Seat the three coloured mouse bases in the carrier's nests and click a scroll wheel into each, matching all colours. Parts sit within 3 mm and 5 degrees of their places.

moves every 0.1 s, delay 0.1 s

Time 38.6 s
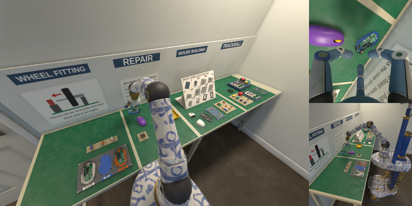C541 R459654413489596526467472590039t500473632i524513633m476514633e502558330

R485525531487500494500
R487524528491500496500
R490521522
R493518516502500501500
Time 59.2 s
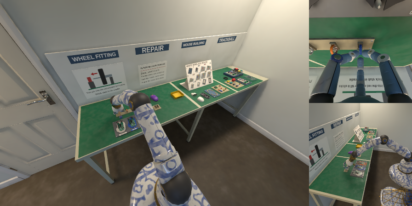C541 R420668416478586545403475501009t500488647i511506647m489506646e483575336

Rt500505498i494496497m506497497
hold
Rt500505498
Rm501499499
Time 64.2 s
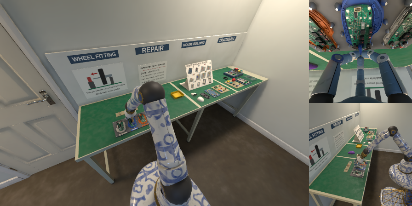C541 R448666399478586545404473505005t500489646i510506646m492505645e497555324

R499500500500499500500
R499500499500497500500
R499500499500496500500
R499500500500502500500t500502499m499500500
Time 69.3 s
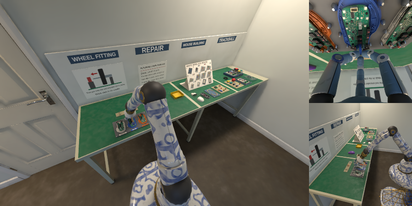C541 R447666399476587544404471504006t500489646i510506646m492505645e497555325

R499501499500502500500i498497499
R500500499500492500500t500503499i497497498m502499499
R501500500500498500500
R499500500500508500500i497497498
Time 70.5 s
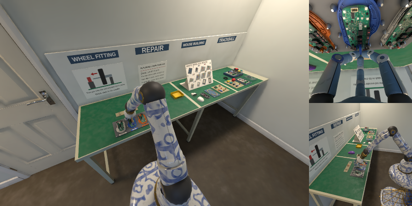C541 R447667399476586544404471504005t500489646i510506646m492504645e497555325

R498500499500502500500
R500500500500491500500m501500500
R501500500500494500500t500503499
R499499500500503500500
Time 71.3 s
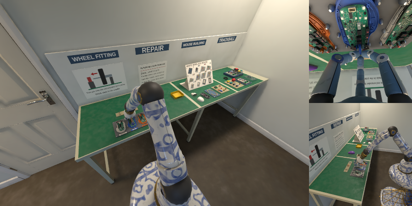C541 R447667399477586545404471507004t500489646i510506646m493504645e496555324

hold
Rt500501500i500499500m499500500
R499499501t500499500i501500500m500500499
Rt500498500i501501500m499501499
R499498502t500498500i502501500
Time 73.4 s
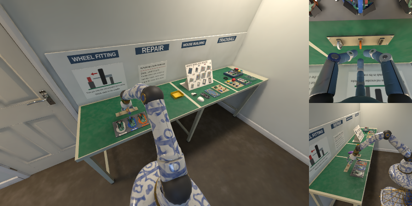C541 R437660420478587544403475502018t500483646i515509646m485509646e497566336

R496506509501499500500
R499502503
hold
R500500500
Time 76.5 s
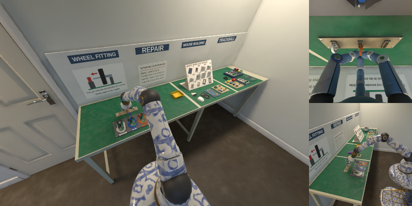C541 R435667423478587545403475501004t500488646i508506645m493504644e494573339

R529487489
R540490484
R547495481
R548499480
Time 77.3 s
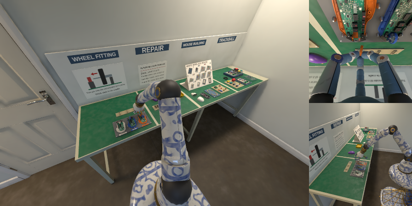C541 R465661411478586545403475501003t500489646i508506645m494503643e513556329

R504501498
hold
hold
hold
R499501500501499497500
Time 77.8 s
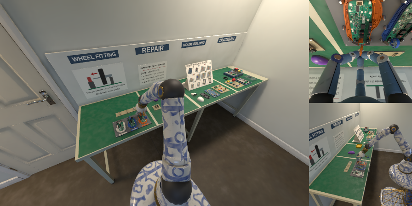C541 R469662409478587545403475501003t500489646i508506645m494503643e515555328

R499502499503498494500
R498503499504497491500
R498503498505497490500
R499503499504497491500
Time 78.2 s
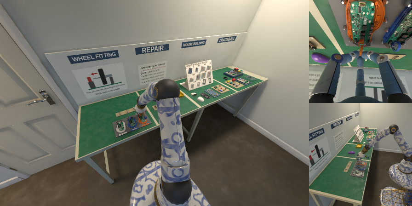C541 R469663409483587547402482497003t500489646i508506645m494503643e509554327

R499502499503498493500
R500503500502499496500i496494497m501500500
R499503500
R500504500
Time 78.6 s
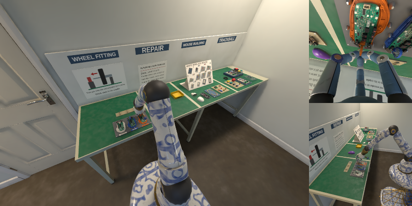C541 R468664409490586551401492493003t500489646i508506645m494503643e500554324

R500504500
hold
hold
hold
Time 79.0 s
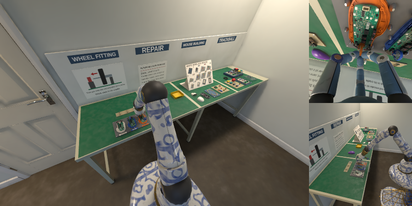C541 R468665409490586551400493493003t500489646i508506645m494503643e499555325

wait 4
R501500500501500499500
R502501501501499499500
hold
R503501501
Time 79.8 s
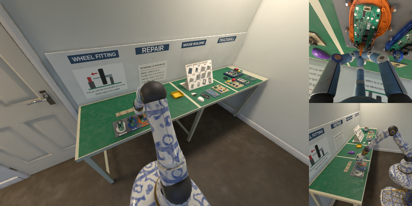C541 R469666409491585552400494492003t500489646i508506645m494503643e498555324

R502502500
R501502500
R500502500
R500502500
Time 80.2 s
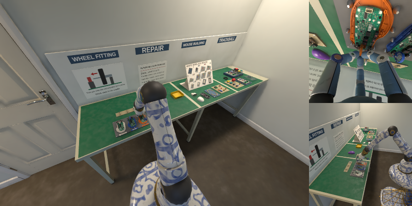C541 R469666409491585552400494492003t500489646i508506645m494503643e498555325

R499501500
Rt500503499i499496499m499501501
R499500499500497500500t500502499m498501501
R499500499500496500500
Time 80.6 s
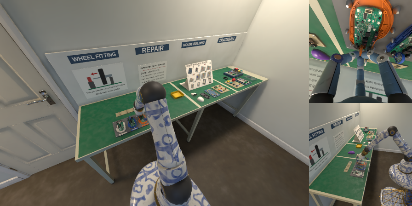C541 R469667409490585551401494492003t500488646i508506646m494503644e498555325

R499500500500502500500i499496499
R499500500500507500500
R499500499500502500500
R501500499500494500500
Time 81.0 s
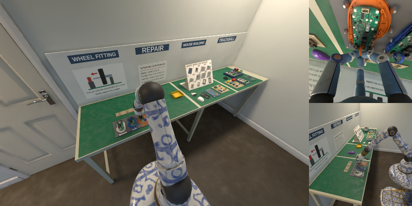C541 R469667409492585552400494495005t500488646i508506646m492504644e497555325

R501501500500499500500
R499501500500506500500
R498501500500501500500
R500501500500494500500
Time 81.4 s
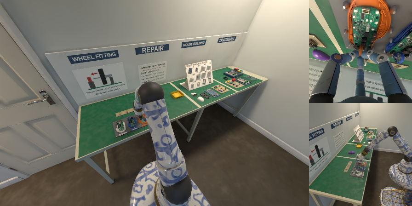C541 R469667409492585552400494495005t500487646i508505646m492504644e496555324

R500501500500499500500t500505498m501500500
R499501500500506500500t500505498i498496498m502499499
R498501500500501500500t500505498i497495498m503499499
R500501500500494500500t500506497
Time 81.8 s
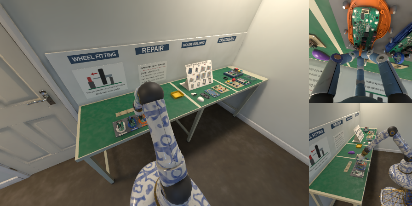C541 R468667409492585552400494495004t500487647i507505645m493504644e496555324

R500500500500499500500
R499500500500506500500i498496499
R498499500500501500500
R500500499500494500500
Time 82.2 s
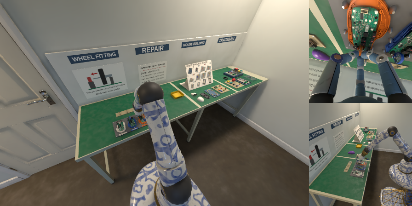C541 R468667409492585552400494495003t500488646i507505645m493503644e496555324

R501500500500496500500
R500500500500502500500i499495498m501500499
Rt500505498
hold
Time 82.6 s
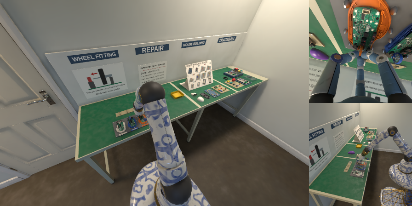C541 R468667409491585552401494492003t500488646i507505645m493503644e497555325

hold
R500499501t500504498i499496499
R499498502t500501499i500499500
R499498503t500499500i501500500m499500500
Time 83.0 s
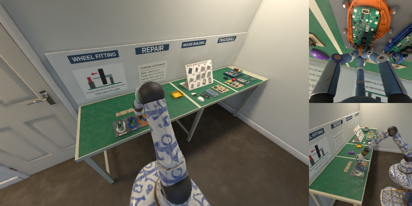C541 R468667409491585552400494492004t500488646i508506645m493503644e496555324

R500498503t500499500i501501500m498501500
R500498502t500498500i501501500
R499498502500501501500t500497500i502501500m497502501
R499499502498502503500t500494500i506503500m494504501
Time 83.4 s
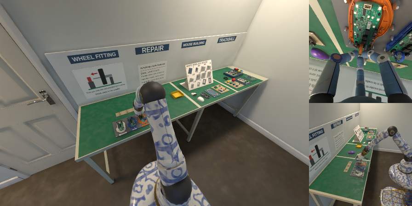C541 R468666410491585552400494492007t500486647i509507646m492504644e497555325

R500501501497502506500t500489500i511506500m488507502
R502503501496503509500i511506501m488507502
R501503501495504511500
R500503501495503510500i508503502m495503501
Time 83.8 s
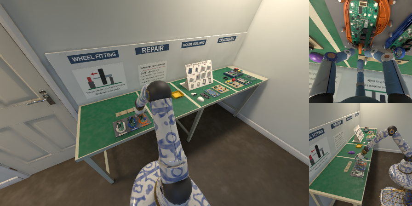C541 R468667410485586548401484497028t500476647i517511645m481511646e503556328

R500501501497502507500t500499500i504501501
R499500500498501504500
R498501499
R498501499
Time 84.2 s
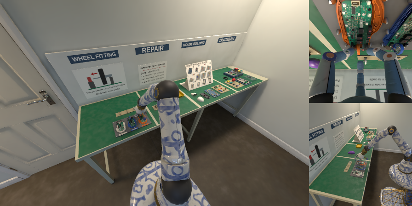C541 R467668410478587545403475501035t500474647i523513647m478512646e511558331

R497500498
R498500499
R499500499
R498500499
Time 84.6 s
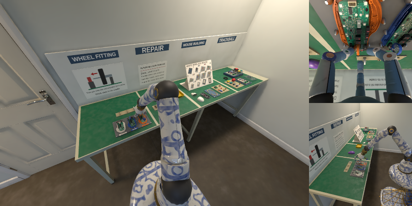C541 R466668410478587545403475501036t500474647i523513647m478512646e511558331

R498500499
hold
hold
R502499500t500501500
R504498502
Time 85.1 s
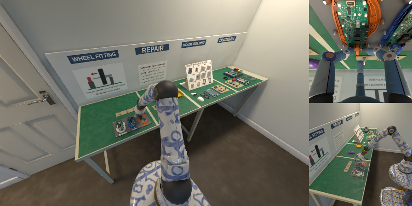C541 R466668410478587545403475501036t500473647i523513647m478512646e510558331

R504497502t500501500
R503497502
hold
R501499500
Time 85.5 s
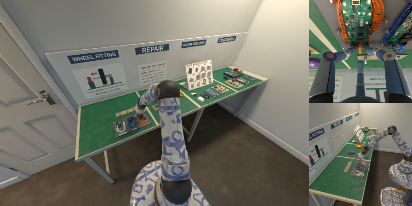C541 R467667411478587545403475501035t500474647i523513647m478512646e512558331

hold
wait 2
R497490504t500505500i495497500m504498501
R492481510
R483482521t500505500m504498500
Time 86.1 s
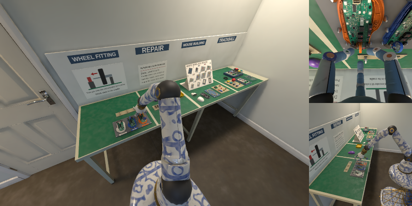C541 R467665411478587545403475501034t500475647i522513647m478512646e513557331

R475488531t500501499i498499499m502499499
R471495537t500506498i493496497m508496497e490527523
R472501535t500502500i498499500m502499500e487531523
R479506527t500503499i496498498m504498498e487527519
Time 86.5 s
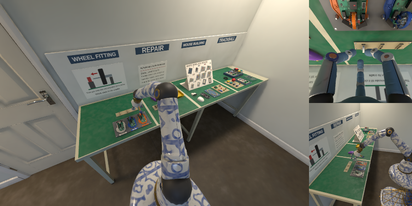C541 R458660423478587544403475501023t500480646i517510646m483510646e511564337

R485509518t500507497i490494495m509494495
R493506509t500501500i499500500m501499500
Rt500503499i496498499m504498499
Rt500496503i506504504m494504504
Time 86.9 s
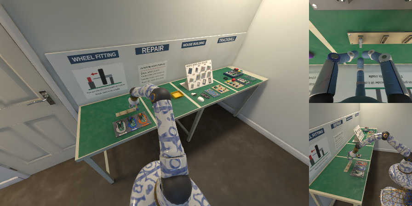C541 R451663431478587544403475501008t500486644i509505643m490505643e506574343

hold
hold
Rm498501501
Rt500499500i501500500
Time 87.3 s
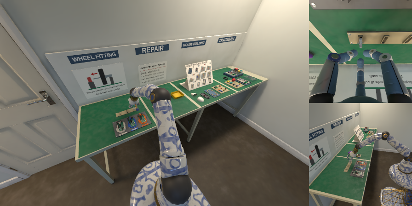C541 R451663431478587545403475501019t500483647i515509647m485509647e506574343

hold
R500501500
R500505500
R500510500
R500510500
R499508500
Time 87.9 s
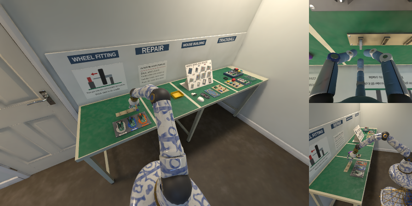C541 R451665432478587545403475501020t500482647i515509647m485509647e506575344

R500506500
R500505500
hold
hold
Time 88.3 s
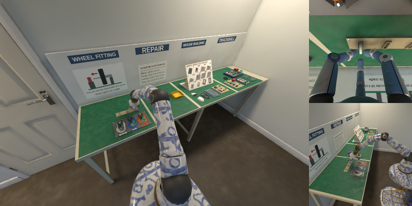C541 R451668432478587545403475501020t500482647i515509647m485509647e505576344

Rt500503500i498499500m503498500
Rt500505500i496498500m505497500
Rt500505500
Rm502499500
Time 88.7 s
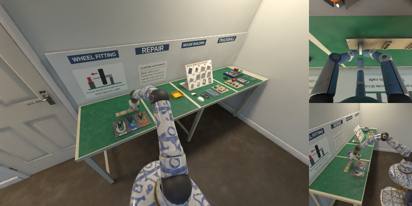C541 R451668432478587545403475501016t500484647i514508647m487508647e505576344

Rt500504498i495497497m505497497
Rt500502500i498499500m501499500
Rt500502499i497498499m503498499
Rt500505498i495496497m506497497
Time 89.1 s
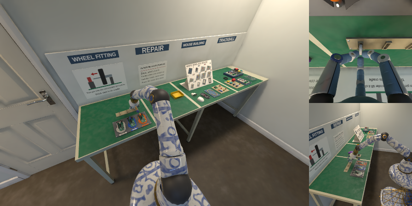C541 R451668432478587545403475501007t500488646i511507646m491505646e505576344

hold
Ri495496497
Rm502499499
hold
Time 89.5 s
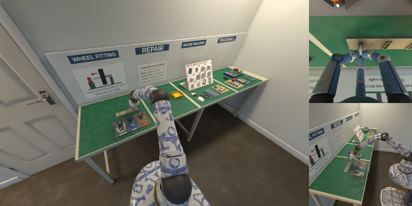C541 R451668432478587545403475501002t500489646i509506645m495503644e505576344

R500497499
R499493498
R498491496
R495490492
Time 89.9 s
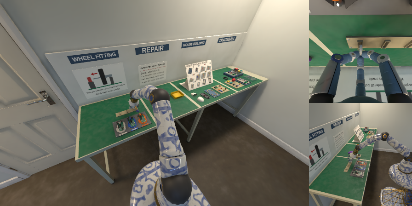C541 R451667431478587545403475501002t500489646i509506646m495503644e505575344

R490489482
R485488471
R479490461
R475494455
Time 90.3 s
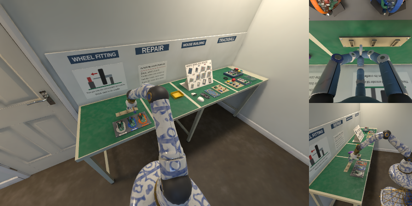C541 R445662422478586545403475501002t500489646i509506646m495503644e503569339

R474498453
R474500452
R475501453
R477501456
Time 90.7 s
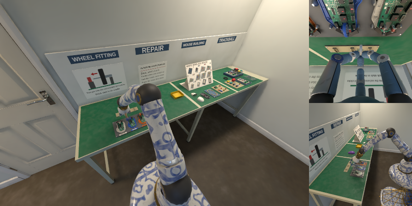C541 R434661402478586545403475501002t500489646i509506646m495503644e494559327

R482502466
R487502476
R493502488
R498501496
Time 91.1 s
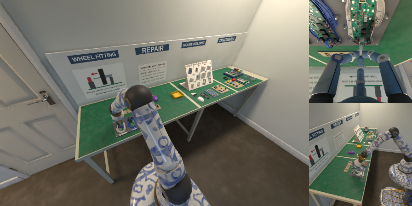C541 R427662389478586545403475501002t500489646i509506646m495503644e486555318

hold
hold
hold
R499502500501500498500t500503499i497495498
R497504500502499495500
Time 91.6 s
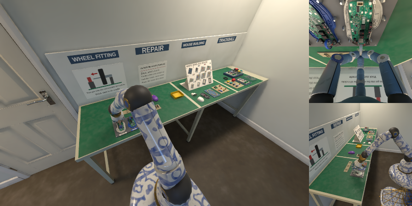C541 R427662389478587545403475501002t500489646i509506646m495503644e485555318

R497504500502499496500
R499504499501500498500
R501505500i497496498m500499500
R500505500
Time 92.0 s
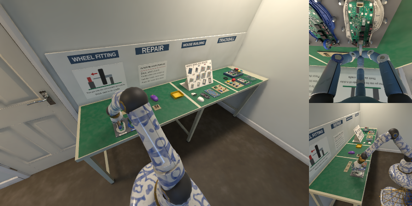C541 R426664389482587547402480500003t500489646i510506646m495503644e482556317

Rt500502499m500500501
Ri498497499
Rm500501500
Ri499497499m499501500
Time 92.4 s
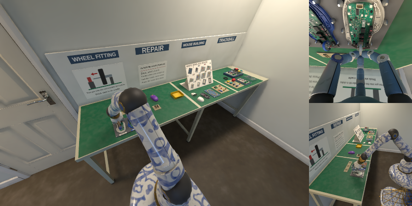C541 R426665389482587547402480500003t500489646i510506646m495503645e481557317

Rt500502499i499498499
Rt500501499m498501501
hold
Rt500502499i498497499m500499500
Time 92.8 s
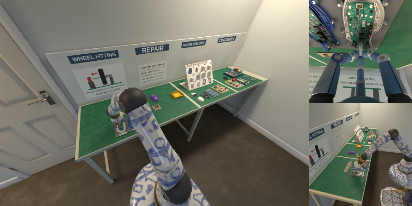C541 R426665389482587547402480500005t500489646i510506646m493504645e481557317

Rt500503499i497496498m502499499
Rt500504498i496496497m503498498
R501500500
R502500501500501501500i497497498m501499499
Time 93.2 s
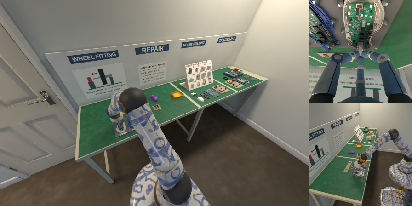C541 R426665389482587547402480500003t500489646i510506646m495503644e481557317

R503500502499502502500i497496498
R503501501t500504498i496496497m502499499
R502501501i495495497
R501502500
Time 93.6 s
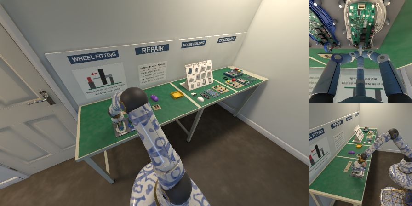C541 R427665389482587546402478502003t500489646i510506645m495503644e482557317

R500502500
R500502500
R500502500
hold
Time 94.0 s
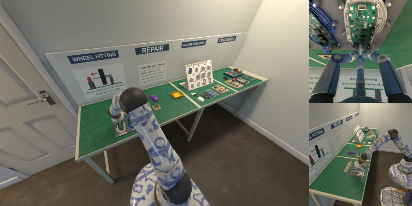C541 R427666389481587546402478502002t500489646i509506645m495503644e481557318

R499501499
R499500499500497500500
R499500500500496500500
R500500500500502500500
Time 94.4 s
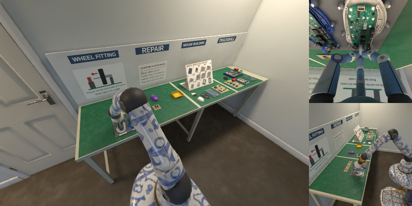C541 R427667389481587546402478500002t500489646i509506645m495503644e481557318

R499500500500507500500
R498500499500501500500
R500500500500494500500
R500500500500499500500
